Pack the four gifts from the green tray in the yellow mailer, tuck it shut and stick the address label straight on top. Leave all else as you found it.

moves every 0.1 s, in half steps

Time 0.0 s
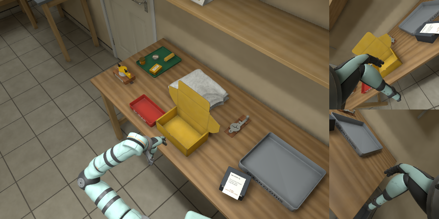C551 R635769282500600500564500577080t513490603i518589604m503590605e613725189 L481748387500600500436500423081t513510603i518411604m503411605e410750356

R499498498 L499496498
R498490497e500492500 L498490497
R496474495502500499500e496474498 L496476495502500499500e493472490
R498458494e498458497 L495458494e488450484
R498446494e504456499 L494446492e488436484
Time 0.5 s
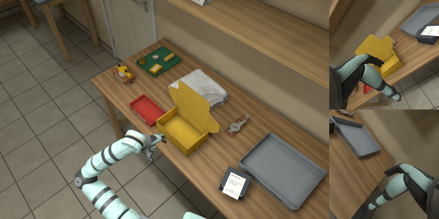C551 R634762282501600500564499577080t513490603i518589604m503590605e612719189 L481741386501600501436501423081t513510603i518411604m503411605e408744354

R496442495e511464502 L498442494e492430486
R499448498e516476501 L502448499e493434488
R503458500e517486503 L501456502e493442488
R503468500e517492503 L501466502e493452490
R500468500e518494504 L500466500e494454492
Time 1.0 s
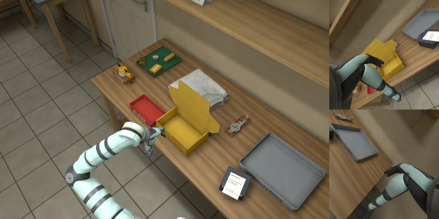C551 R634750282500600500564500577080t513490603i518589604m503590605e615712189 L481729386500600500436500423081t513510603i518411604m503411605e406726350

R500468500e516492505 L500468500e494452492
R500480500e515496507 L500480500500500500500e494460492
R500494500498500501500 L502494499e498482497
hold
hold
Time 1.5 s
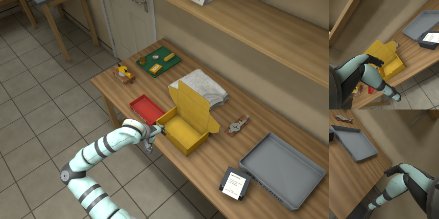C551 R635747282499600500564501577080t513490603i518589604m503590605e619711190 L482726387500600500436500423081t513510603i518411604m503411605e405719349

L498494501500500500500
hold
hold
L498496494 B499503498
B498508494
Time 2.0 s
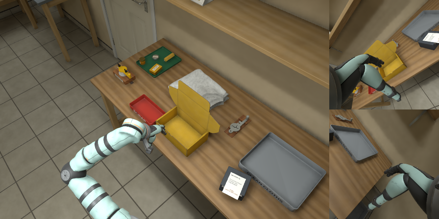C551 R634747282500600500564501577080t513490603i518589604m503590605e618711190 L482726387500600500436500423081t513510603i518411604m503411605e405719349

B497513491
B495518488
B494522485
B493526482
R496496498 B492531479
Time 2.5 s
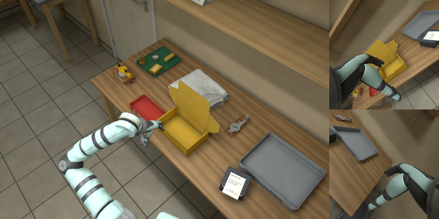C551 R626747280500600500568501573080t513490603i518589604m503590605e605711188 L479726392500600500432500427081t513510603i518411604m503411605e400719359

B491535476
B491539474
B490543471
B489547469
B488550466
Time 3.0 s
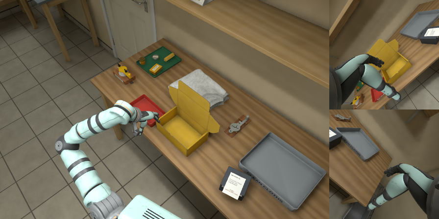C551 R606747276499600500576501565080t513490603i518589604m503590605e577711188 L473726406500600500424500435081t513510603i518411604m503411605e392719379

B488553464
B487556462
B486559460
B486562458
B485564457
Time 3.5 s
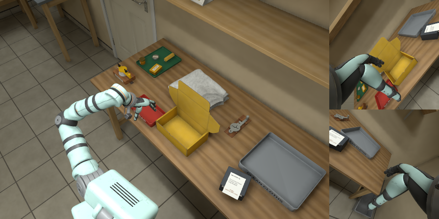C551 R579747276499600500585500552080t513490603i518589604m503590605e538711193 L468726424500600500415500448081t513510603i518411604m503411605e384719410

B485566455
B485568454
B485569453
B484570453
B484570452
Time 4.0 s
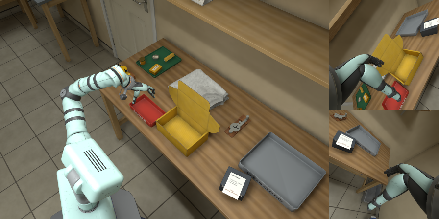C551 R551747280499600500593500538080t513490603i518589604m503590605e493711206 L465726444500600500407500462081t513510603i518411604m503411605e380719447

B484571451
B484572452
B484572452
B484571452
B484570453
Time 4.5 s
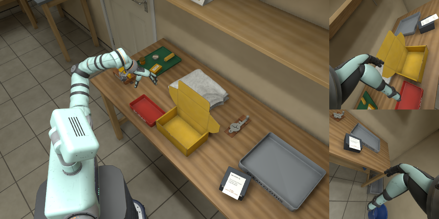C551 R517747291500600500598500518080t513490603i518589604m503590605e450711228 L467726470500600500402500482081t513510603i518411604m503411605e384719486

B485569454
B485567454
B485565455
B486563457
B486562459
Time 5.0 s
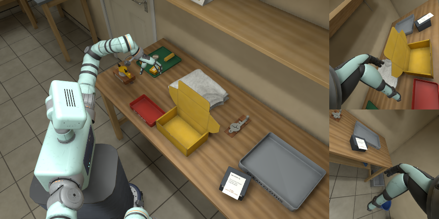C551 R493747304500600500600500502080t513490603i518589604m503590605e413711256 L472726488500600500400500498081t513510603i518411604m503411605e394719521

B486559460
B487556462
B488553464
B488550466
B489546468
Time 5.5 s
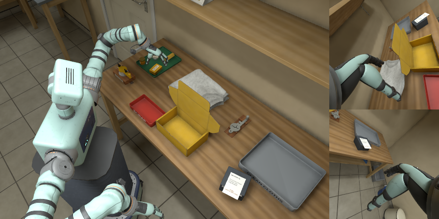C551 R472747321499600500599501487080t513490603i518589604m503590605e387711283 L480726507500600500401500514081t513510603i518411604m503411605e407719549

B490543471
B491539474
B491534477
B492530479
B494526482
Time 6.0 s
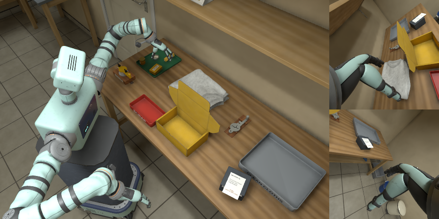C551 R461747333500600500597500477080t513490603i518589604m503590605e372711304 L486726516500600500403500523081t513510603i518411604m503411605e417719566

B495522485
B495517488
B496512492
B498508495
hold
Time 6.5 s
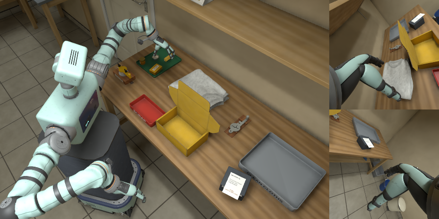C551 R457747337500600500597500474080t513490603i518589604m503590605e366711313 L488726520500600500404500526081t513510603i518411604m503411605e422719573

hold
hold
hold
hold
hold
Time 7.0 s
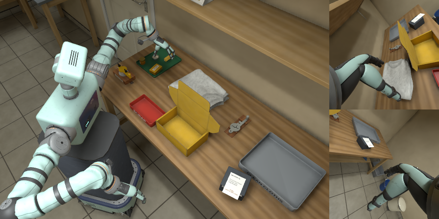C551 R457747337499600500597501474080t513490603i518589604m503590605e366711313 L489726519500600500403500526081t513510603i518411604m503411605e423719573

hold
hold
hold
L504522509502502499500t500495501i500505501m500505500
L510550520506506498500
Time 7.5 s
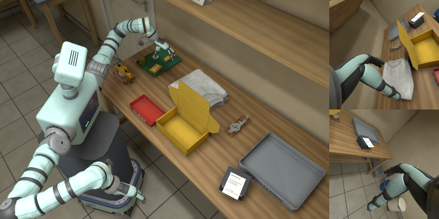C551 R457747337499600500597501474080t513490603i518589604m503590605e366711313 L490730521500600501404500527081t513508604i518414605m503413605e422720573

L514570532509508498500i500505501m500505500
L517580540509510498500t500495500i500504500m500505500
L513582548508510497500t500492501i500505501m500502500
L509580556508508497500t500498500i500501500m500502500
L501572566507506500500t500493501i500504500m500503500
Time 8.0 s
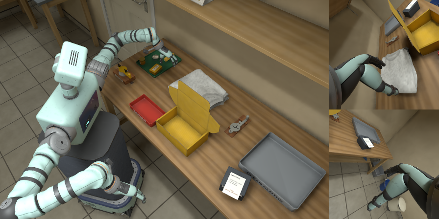C551 R457747337499600500597501474080t513490603i518589604m503590605e366711313 L494752534503600508407499536069t513501605i518420606m504418605e417738576

L495564574507506500500t500502499i500500499m500502500
L490560577504506499500t500502500
L484556579503506500500
L478554578501508502500e465562486
L473554577500510503500i500499500e465558483
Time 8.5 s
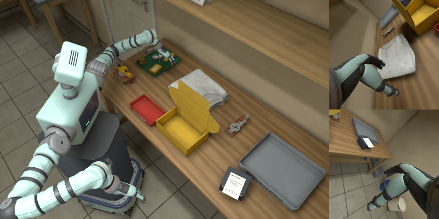C551 R457747337499600500597501474080t513490603i518589604m503590605e366711313 L490770556503599510409498542069t513502605i518420605m504420605e406757574

L465556578497512502500e467550482
L460554574497514502500
L456552572495518504500
L453552572492518503500
L455552570492518503500
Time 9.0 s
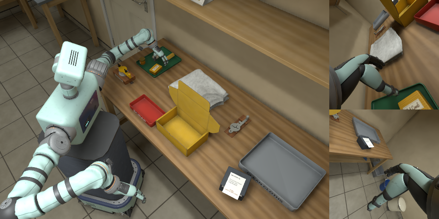C551 R457747337500600500597501474080t513490603i518589604m503590605e366711313 L479786577501600503417499556070t513502605i518419605m504420605e397768570

L459548565495516504500
L467536549497512502500e501510494
L476524535498510501500
L486510518
hold
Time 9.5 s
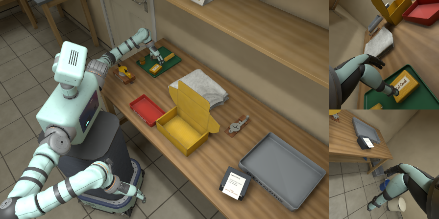C551 R457747337499600500597501474080t513490603i518589604m503590605e366711313 L473794587500600500423500563070t513502605i518419605m504420605e397770568

hold
L499496498500500500500
hold
L497500500
L491516504500496500500
L484534509500494500500
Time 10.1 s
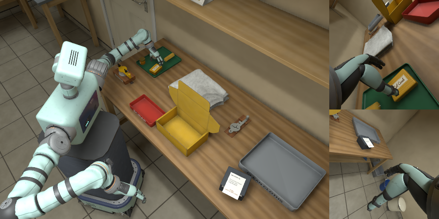C551 R457747337499600500597501474080t513490603i518589604m503590605e366711313 L471797588500600500421500562070t513502605i518419605m504420605e396771568

L484544509500494500500
L488550507
L492546503
L497538500
L497532500
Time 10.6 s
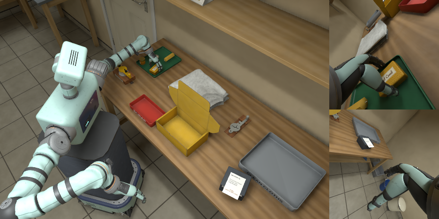C551 R457747337499600500597501474080t513490603i518589604m503590605e366711313 L470810589500600500420500560070t513502605i518419605m504420605e395777563

L497524500
L499512498e506512491
Le505508494
hold
hold
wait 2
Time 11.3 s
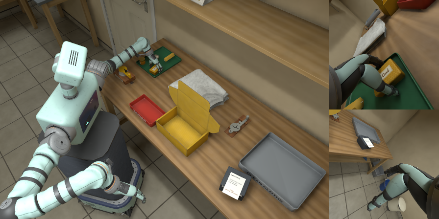C551 R457747337499600500597501474080t513490603i518589604m503590605e366711313 L470812589500600500420500560070t513502605i518419605m504420605e396780562

L497494500
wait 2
L497496500
hold
Lt500499499i500504500m500503500
Lt500497499i500506500m500505500
Lt500496500i500506500m500505500
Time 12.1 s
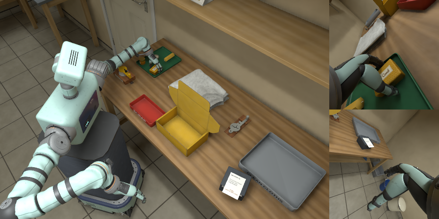C551 R457747337499600500597501474080t513490603i518589604m503590605e366711313 L469812589500600500420500560065t513500604i518423605m504422605e396780562

Lt500494500i500506500m500505500
Lt500494500i500506500m500505500
Lt500495500i500506500m500505500
Lt500495500i500506500m500505500
Lt500499500i500501500m499500500
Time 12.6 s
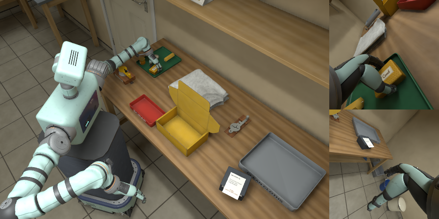C551 R457747337499600500597501474080t513490603i518589604m503590605e366711313 L469812589500600500420500560054t513495604i518429605m504429605e396780562

Lt500494500i500503500m500501500
Lt500489500i500505500m500502500
L497492500t500487500i500507500m500503500
L497468500
L500442500i500509499m500505499
L500428497
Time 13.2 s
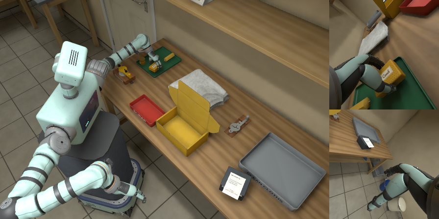C551 R457747337499600500597501474080t513490603i518589604m503590605e366711313 L469806589500600500420500560052t513493605i518429605m503428606e395776564

L500424493
L505426476500506500500
L513430453501514502500e504468519
L523436426502520503500e515472517
L530442403502526503500
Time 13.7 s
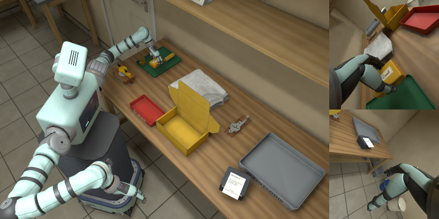C551 R457747337499600500597501474080t513490603i518589604m503590605e367711313 L474786576498600502428497569052t512494605i518430605m503429605e395767570

L531446390501530504500
L529448384501530504500
L523454383500526503500e543470511
L515464379498524501500t501487499e541482505
L506474376498520501500e541486502
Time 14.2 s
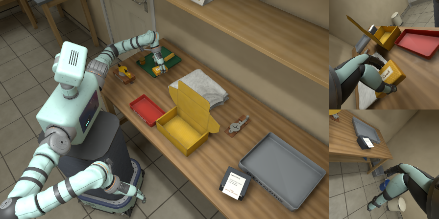C551 R457747337499600500597501474080t513490603i518589604m503590605e366711313 L480775547496600505446494584052t512494605i518430605m503429605e405757574

L499482374498516501500e542490499
L491492373496512501500
L485498375494510499500
L482502374494508499500e547502490
L482504374494506499500e559500486
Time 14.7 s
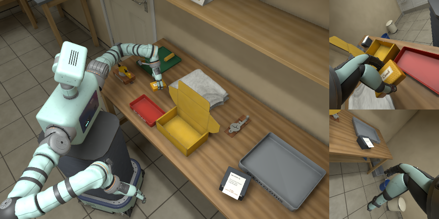C551 R457747337499600500597501474080t513490603i518589604m503590605e366711313 L477774512495600504456494590052t513494605i518430605m503429605e417755573

L487506375e572500479
L495506375494496499500e585498470
L510506378496480498500e595500460
L525510389495466496500e598510445
L540508416496456495500e584516445
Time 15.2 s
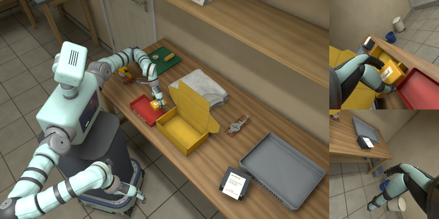C551 R457747337499600500597501474080t513490603i518589604m503590605e366711313 L479778477495600501441496581052t513494605i518430605m503429605e441754563

L548506444498450497500e566516449
L552506462499446496500e554514452
L553506471499444496500e550512450
L554506472499446496500e548512447
L555508474501446494500
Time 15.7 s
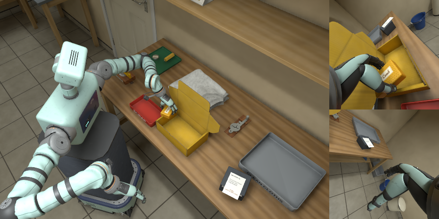C551 R457747337499600500597501474080t513490603i518589604m503590605e366711313 L492781468496600500411497546052t513494605i518430605m503429605e456757549

L555506474501444494500
L554506472501446494500
L551506475502450496500
L543504478500456497500
L533502483500466497500
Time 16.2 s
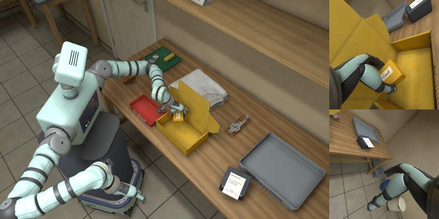C551 R457747337499600500597501474080t513490603i518589604m503590605e366711313 L508784461499600500400499496052t513494605i518430605m503429605e467757533

L522500489500476497500t502488499i499508500
L511496494500488497500
hold
hold
hold
L498520501
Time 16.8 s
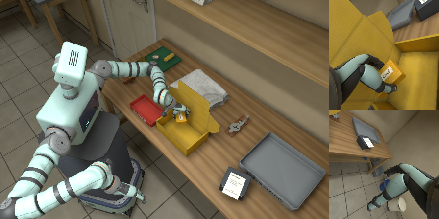C551 R457747337499600500597501474080t513490603i518589604m503590605e366711313 L510785460500600500401500488052t514494604i517430605m503429605e470757529

L498546501
L500558503t499488499
L500562503
L498564501
L498560501
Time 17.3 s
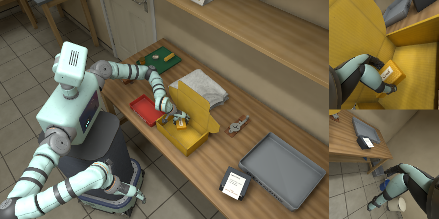C551 R457747337499600500597501474080t513490603i518589604m503590605e366711313 L510799460500600500401500489052t513494604i517430605m503429605e465766529

L498548501
L498536501
L498528501
L500522503
L497512502
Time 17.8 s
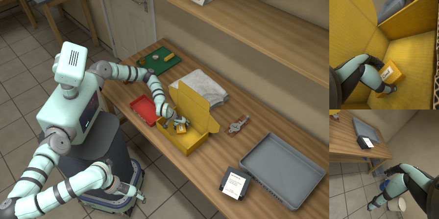C551 R457747337499600500597501474080t513490603i518589604m503590605e366711313 L510812460500600500401500489052t513494604i517430605m503429605e463770528

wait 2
L498500501
Lt500491500i500506500m501503500
Lt500497500i500502500m500501500
Lt500501500i500499500m500499500
Lt500501500i500499500m500499500
Lt500502500i500498500m500498500
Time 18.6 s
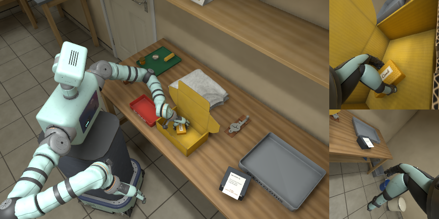C551 R457747337499600500597501474080t513490603i518589604m503590605e366711313 L510813460500600500401500489055t513495604i517428605m503428605e462771528

Lt500502500i500498500m500497500
Lt500505500i500494500m500494500
Lt500506500i500492500m500493500
Li500494500
hold
L500492503
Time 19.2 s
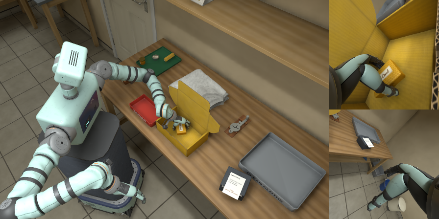C551 R457747337499600500597501474080t513490603i518589604m503590605e366711313 L510813460500600500401500489069t513502604i518420605m503420605e462771528

L500466503
L498436501
L498416501
L497408502
L483412510498510501500
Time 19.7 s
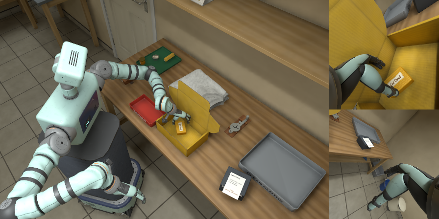C551 R457747337499600500597501474080t513490603i518589604m503590605e366711313 L510796460500600500401500489070t513502604i518420605m503420605e466764529

L467424519498524504500
L450446530498538504500
L437466539496548505500
L430476544495552506500
L429478542495554506500
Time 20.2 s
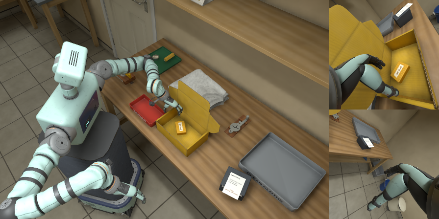C551 R457747337500600500597501474080t513490603i518589604m503590605e366711313 L496782468496600498403497525070t513502604i518420605m503420605e459756546

L428480541495554506500
L429478545495554506500e429476569
L432476560496550505500e415466573
L435474577496544505500e397458573
L452474597500528503500e386466564
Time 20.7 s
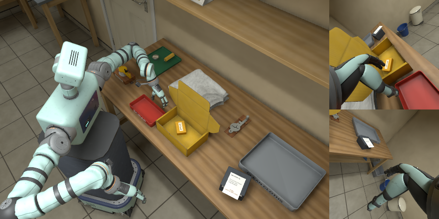C551 R457747337499600500597501474080t513490603i518589604m503590605e366711313 L479777481491600497423495564070t513502604i518420605m503420605e436748567

L475476615503510500500e387494546
L496480622506492501500e401516528
L510484624509478498500
L520486625509468496500
L525486625509464496500
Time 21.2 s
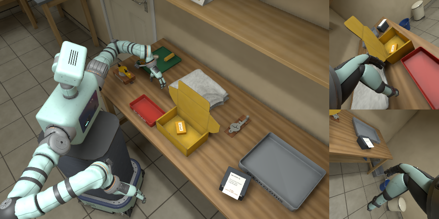C551 R457747337500600500597501474080t513490603i518589604m503590605e366711313 L477772513492600500422494562070t513502604i518420605m503420605e410750575

L527486624511464494500e460512502
L525490625511462494500e467514499
L521494626509460496500e467514499
L512500628506458495500
L505508628506458495500
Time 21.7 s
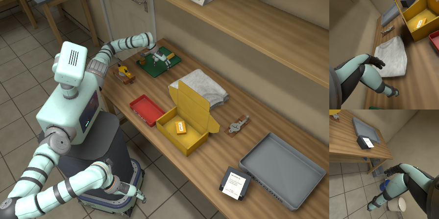C551 R457747337499600500597501474080t513490603i518589604m503590605e366711313 L484769546496600504405495531070t513502604i518420605m503420605e400754575

L497516627506456495500
L488524626505454496500e472532489
L480532624502454496500
L472540620500454497500
L464546616500452497500
